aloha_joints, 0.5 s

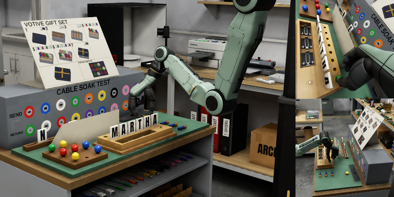R joints 18 12 108 22 -102 -45, 553 -71 94, -13 -9 -99, 81 56 -16, 29, tips 19 32 148, 31 79 150, 8 80 150, -13 48 79. Torso joints 727. Base. Camera -462 1568 627, 51 -83 -24, -85 -52 1
[0.314, 0.215, 1.879, 0.388, -1.773, -0.782, 0.25, 0.019, 0.032, 0.148, 0.031, 0.079, 0.150, 0.008, 0.080, 0.150, -0.013, 0.048, 0.079, 0.727, 0.000, 0.000, 0.000]

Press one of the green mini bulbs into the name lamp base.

[0.313, 0.201, 1.858, 0.386, -1.743, -0.795, 0.24, 0.020, 0.033, 0.149, 0.031, 0.080, 0.150, 0.008, 0.080, 0.150, -0.013, 0.048, 0.080, 0.726, 0.000, 0.000, 0.000]
